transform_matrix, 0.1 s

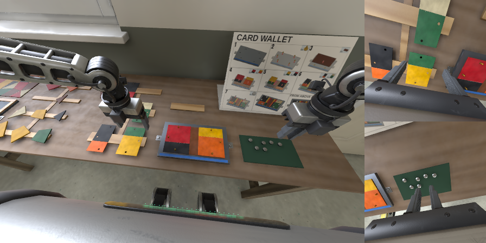R 337 -308 92, 0 0 -100, -2 -100 0, 21. L 347 211 61, 0 0 -100, -2 -100 0, 91. Base. Head 5 54. Camera 113 7 433, 59 6 -81, 10 -100 0
right matrix: 1.000 -0.018 0.001 0.337 -0.018 -1.000 0.003 -0.308 0.001 -0.003 -1.000 0.092; gripper: 0.021
left matrix: 1.000 -0.016 0.003 0.347 -0.016 -1.000 -0.005 0.211 0.003 0.005 -1.000 0.061; gripper: 0.091
base: 0.000 0.000 0.000
head: 0.095 0.943

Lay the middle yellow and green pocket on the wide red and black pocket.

right matrix: 1.000 -0.018 0.001 0.338 -0.018 -1.000 0.002 -0.308 0.001 -0.002 -1.000 0.092
left matrix: 1.000 -0.015 0.002 0.347 -0.015 -1.000 -0.001 0.223 0.002 0.001 -1.000 0.046
head: 0.093 0.942
